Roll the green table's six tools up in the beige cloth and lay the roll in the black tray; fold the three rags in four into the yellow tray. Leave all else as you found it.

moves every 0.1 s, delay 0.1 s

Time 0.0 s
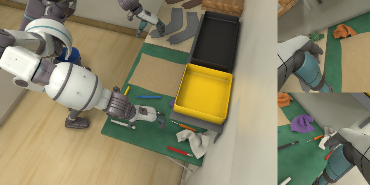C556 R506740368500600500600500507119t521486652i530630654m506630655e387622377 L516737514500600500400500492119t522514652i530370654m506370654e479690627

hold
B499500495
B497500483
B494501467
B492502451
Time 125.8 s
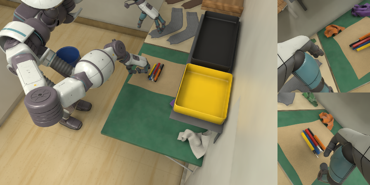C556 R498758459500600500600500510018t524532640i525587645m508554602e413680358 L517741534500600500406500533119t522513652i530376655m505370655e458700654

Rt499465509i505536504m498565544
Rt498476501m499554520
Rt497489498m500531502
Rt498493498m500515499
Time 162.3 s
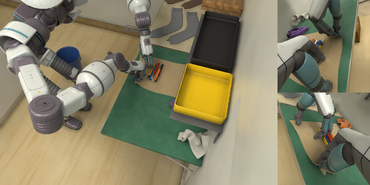C556 R496773463504600502592495538000t518551654i530561654m504559653e412690356 L509775497499600501468499595069t521485653i529397654m506396654e480710633

hold
Lt500501500
Li500503500
hold
Lt500501500i500502500
L500505502503501501500
Lt500496500i500505500m500505500
Lt501484499i500513500m500509500
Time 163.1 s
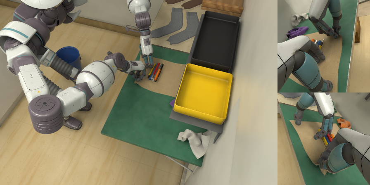C556 R496773463504600502592495538000t518551654i530561654m504559653e412690356 L509775497499600502469498595070t521487653i529397654m505396654e480710633

Lt502471496i500522498m501513499
Lt503466493i500527496m501515498
Lt502471492i500528494m500514497
L500504502502500500500t502480494i500524495m500514498
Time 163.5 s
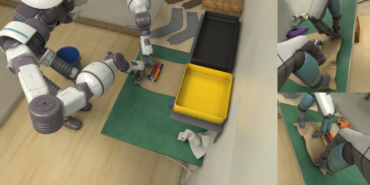C556 R496773463504600502592495538000t518551654i530561654m504559653e412690356 L509775497499600502469498595024t523456649i529414653m506410653e480710633

L500503501t501487496i500517496m500512498
Lt500492498i500510498m500511499
L500503501t500491497i500510498m500509499
Lt501489496i500512497m500509499
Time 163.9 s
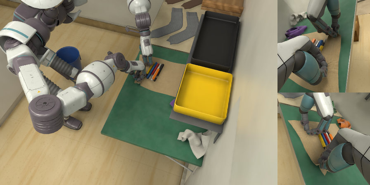C556 R496773463504600502592495538000t518551654i530561654m504559653e412690356 L509776498499600503469497595000t524444646i529430650m506424651e480710633

Lt498517507i501490504m500493504
L500500500500500500500t498514507i501493504m500494504
L500501500t498510506i500495503m500498504
Lt499500502i500498502m500501502
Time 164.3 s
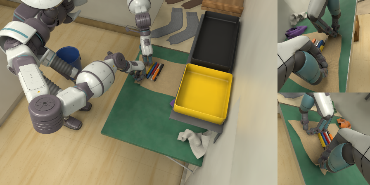C556 R496773463504600502592495538000t518551654i530561654m504559653e412690356 L509775498499600503469497595010t522455652i530427653m506423653e480710633

Lt500497501i500501501m500503501
Lt500495500i500502501m500505500
Lt500494500i500503501
Lt500494499i500505500m500505500
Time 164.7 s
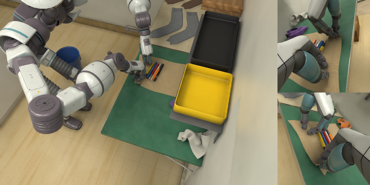C556 R496773463504600502592495538000t518551654i530561654m504559653e412690356 L509775498499600503469497595006t522454654i530428655m506428655e480710633

Lt500495500i500505500m500505500
Lt500496500i500506500m500505500
Li500507500m500505500
Lt500496500i500508499m500505500
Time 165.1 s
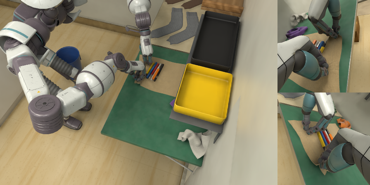C556 R496773463504600502592495538000t518551654i530561654m504559653e412690356 L509775497499600502469498595000t522448654i530432656m506434655e480710633

Li500508498m500505500
Lt501489496i500512496m500503498
Lt503475490i499521492m500508496
Lt505463482i498529487m501511493
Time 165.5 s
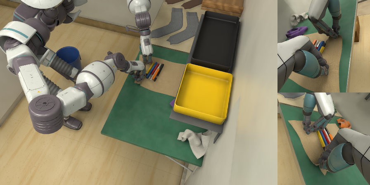C556 R496773463504600502592495538000t518551654i530561654m504559653e412690356 L509775497499600503469497595000t521448654i531435656m506438654e480710633

Lt505462482m501511494
hold
hold
hold
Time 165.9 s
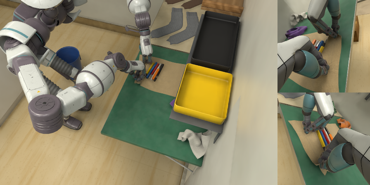C556 R496773463504600502592495538000t518551654i530561654m504559653e412690356 L508775498499600503469497595000t520446653i530437655m506440653e480710633

L502503500
L502500500t505469485i498523489m501506496
L502497500t503482493i499513495m501503499
L501494500t502500499i499500499m500495501
L500492500t501503500m500497501
L500494501t501505500i499498499m500494501
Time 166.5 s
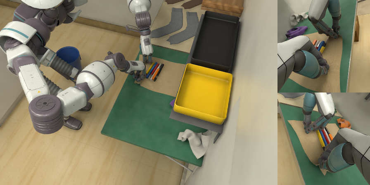C556 R496773463504600502592495538000t518551654i530561654m504559653e412690356 L509774498499600503469497595000t520447653i530435656m506438653e480709633

L499497502499499500500t501502500i500500499m500497501
L499500503499498500500t501505501i500497500m500495501
L498500503499497499500t501502500i500499500m500498500
L497500504498496499500t501505500i500496500m500495500
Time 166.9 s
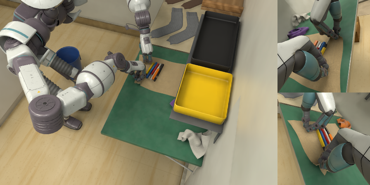C556 R496773463504600502592495538000t518551654i530561654m504559653e412690356 L509773499499600502467498594000t521451653i530433655m506433655e479709634

L497499505498496499500t501501500i500499500m500499500
L497500506498496499500t500504500i500496500m500496500
L497500505498496499500t500502500i500498500m500499500
L497501504498496500500t500505500i500495500m500495500
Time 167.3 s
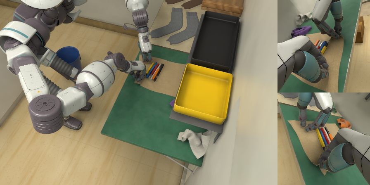C556 R496773463504600502592495538000t518551654i530561654m504559653e412690356 L507773500501600499462501592004t521454653i530430655m506430654e476710638

L497500504498496500500t500501500i500499500m500499500
Lt500504500i500496500m500496500
L499500502499498500500t500501500i500499500m500499500
L500501501t500505500i500495500m500495500
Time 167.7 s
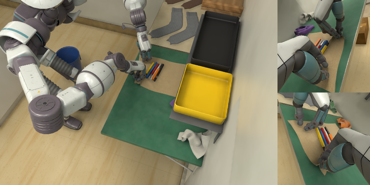C556 R496773463504600502592495538000t518551654i530561654m504559653e412690356 L506772502501600497458503590011t521458653i530427655m506426654e474710640

L500502501t500501500i500499500m500499500
L500503500t500504500i500496500m500496500
L500504500t500501500i500499500m500499500
L500505500t500505500i500495500m500496500
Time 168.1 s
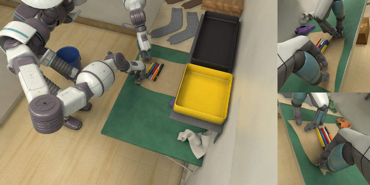C556 R496773463504600502592495538000t518551654i530561654m504559653e412690356 L506773502501600497457504590017t521461653i530423655m506423654e474711640

L500505500t500501500i500499500m500499500
Lt500504500i500496500m500496500
L500502500t500506500i500494500m500494500
Lt501511500i500490500m500490500
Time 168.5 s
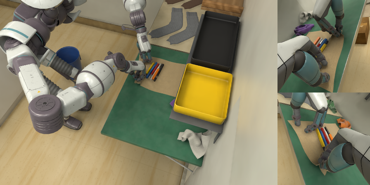C556 R496773463504600502592495538000t518551654i530561654m504559653e412690356 L506775502501600497457504590024t521464653i530420655m506420654e474711640

Lt501514500i500489500m500489500
L500501500t501518500i500489500m500489500
Lt500520500i500489500m500489500
Lt500521499i500491500m500490500
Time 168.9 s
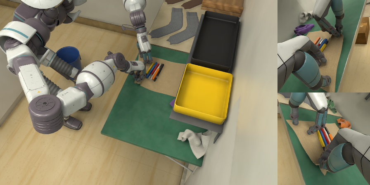C556 R496773463504600502592495538000t518551654i530561654m504559653e412690356 L506775502501600497457503590049t522476653i530407655m506407654e474711640

Lt499518499i500494500m500494500
Lt499513499
L500502500t499507500
Lt499504500
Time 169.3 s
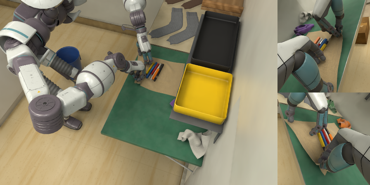C556 R496773463504600502592495538000t518551654i530561654m504559653e412690356 L506775502501600497457503590073t522493652i530399655m506399654e474711640

L500503501t499502500
Lt499500500
Lt499499501
L501502501t499498501
Lt499497501
Lt499497501
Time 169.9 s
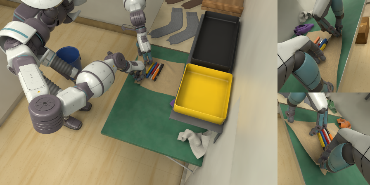C556 R496773463504600502592495538000t518551654i530561654m504559653e412690356 L506775502501600497457503590071t522491653i530399655m506399654e474711640

Lt499496500
Lt498495500
Lt498494500
Lt498494500
Lt499497500i500502500m500502500
L501503499t500495500i500505500m500505500
L501502498t500495500
L502502498i500505500m500505500
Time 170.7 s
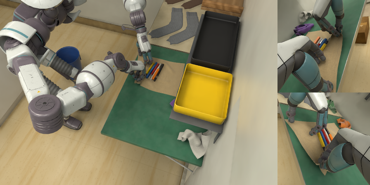C556 R496773463504600502592495538000t518551654i530561654m504559653e412690356 L506775502501600497457503590066t521488653i530402655m506402654e474711639

L502502498t500495500i500505500m500505500
L501502498t500495500i500505500m500505500
L501502498t500495500i500505500m500505500
L502502498t500494500i500505500m500505500
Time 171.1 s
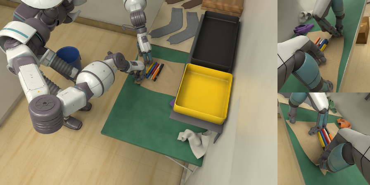C556 R496773463504600502592495538000t518551654i530561654m504559653e412690356 L507775501501600497457503590058t521487653i530408655m506408654e475711639

L502502497i500505500m500505500
Lt500494500i500505500m500505500
L501502498t500493500i500505500m500505500
L501502498i500505500m500505500
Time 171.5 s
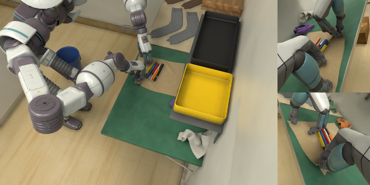C556 R496773463504600502592495538000t518551654i530561654m504559653e412690356 L507775500501600497457503590050t521484654i530414655m506414654e475711638

L501502497t500493500i500505500m500505500
Lt500492500i500505500m500505500
L501502498i500505500m500505500
L501503498t500497500i500505500m500505500
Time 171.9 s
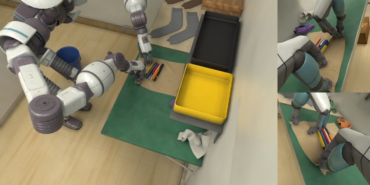C556 R496773463504600502592495538000t518551654i530561654m504559653e412690356 L507775500501600497457503590040t521480654i530420655m506420654e476712637

L501502498i500505500m500505500
Li500506500m500505500
L501503499i500506500m500505500
Li500506500m500505500
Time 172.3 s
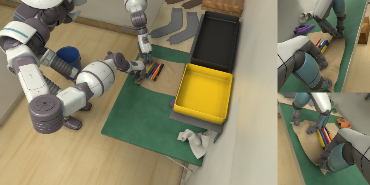C556 R496773463504600502592495538000t518551654i530561654m504559653e412690356 L508775499501600497457503590033t521480654i530427655m506426655e476712637

L501502499i500506500m500505500
Li500506500m500505500
Li500506500m500505500
L500503500i500507499m500505500
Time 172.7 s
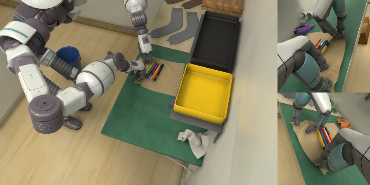C556 R496773463504600502592495538000t518551654i530561654m504559653e412690356 L508775499501600497457503590027t521481654i530433655m506432655e477712637

Lm500505500
Lt501492499i500503499m500503499
Lt502477496i499509496m500504497
Lt503463492i499517492m500508495
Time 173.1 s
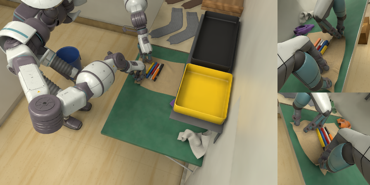C556 R496773463504600502592495538000t518551654i530561654m504559653e412690356 L508775499501600497457503590020t521479654i530440654m506437654e477712637

Lt504459488i498522490m501510495
Lm501509496
Lt504474490m501507498
Lt500504503i501494503m499493505
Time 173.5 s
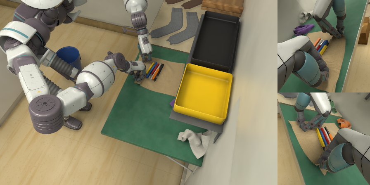C556 R496773463504600502592495538000t518551654i530561654m504559653e412690356 L508775499501600497457503590000t521458651i529446652m507447649e476712637

Lt500500503m499493505
Lt500497502
Lt500495501i500498501
Lt500494500i500496501m500492500
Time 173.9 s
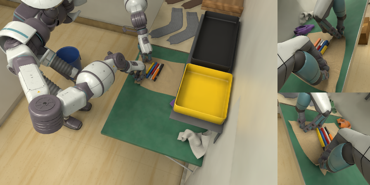C556 R496773463504600502592495538000t518551654i530561654m504559653e412690356 L508775499501600497457503590000t521457653i530440654m506440654e476712637

L500500500t500497500i500490501m500489500
L500497499t501493499i500496500m500495500
L500494499t500498499i500493499m500496500
L500493500t500499500i500498500m499500500
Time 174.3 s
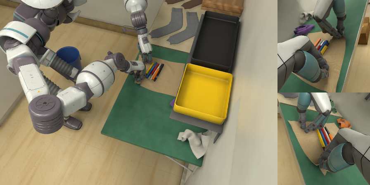C556 R496774463504600502592495538000t518551654i530561654m504559653e412690356 L508774499501600497457503590000t521452653i530434655m506432654e476712637

L500495501500502499500t500505500i500495500m500496500
L500497501500504499500t500502500i500498500m500499500
L500499502500507500500t500505500i500496500m500496500
L500499503500510500500t500501500i500499500m500499500
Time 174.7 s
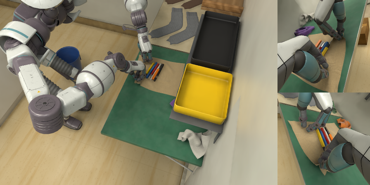C556 R496773463504600502592495538000t518551654i530561654m504559653e412690356 L508772499502600497460504592004t521454653i530430654m506430654e476711638

L499499504500513500500t500504500i500496500m500496500
L499499505500515500500t500501500i500499500m500499500
L499500505500517500500t500504500i500496500m500496500
L499500505501517500500t500501500i500499500m500499500
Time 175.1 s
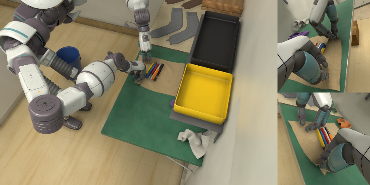C556 R496773463504600502592495538000t518551654i530561654m504559653e412690356 L507772501501600496479504598010t521457653i530427655m506427654e475711639

L499500505501517500500t500504500i500496500m500496500e502498498
L499500506501517500500t500501500i500499500m500499500e503499496
L499500505500515501500t500504500i500496500m500496500e503501496
L499501504500513501500t500501500i500499500m500499500e503501497
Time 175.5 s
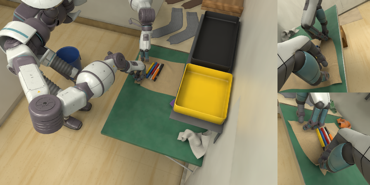C556 R496773463504600502592495538000t518551654i530561654m504559653e412690356 L507772503501600497504503600016t521460653i530424655m506424654e476711638

L499500503500510500500t500504500i500496500m500496500
L500500502501507500500t500501500i500499500m500499500
L500501501t500505500i500496500m500496500
L500502500t501501500i500499500m500499500
